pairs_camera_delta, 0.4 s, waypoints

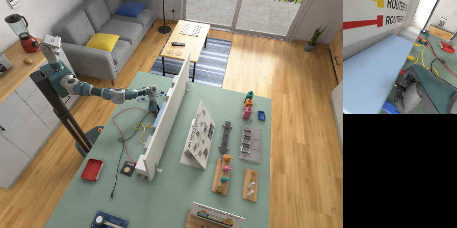R -111 -2 1761, 34 61 71, -21 79 -57, 1, tips 18 35 107, 19 56 108, 6 45 63, -10 43 55, -22 42 50. Base. Camera 2289, -1 -60 -80

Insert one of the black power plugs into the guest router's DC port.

position x=+6 y=+1 z=-1 rotation rx=+0.0 ry=+0.1 rz=+0.0 grip=-1 thumb thumb_x=+4 thumb_y=+19 thumb_z=-12 index index_x=+3 index_y=-18 index_z=-13 middle middle_x=+0 middle_y=+0 middle_z=+0 ring ring_x=+0 ring_y=+0 ring_z=+1 little little_x=+0 little_y=-1 little_z=+1 | base forward=+0 left=+0 turn_left=+0.0
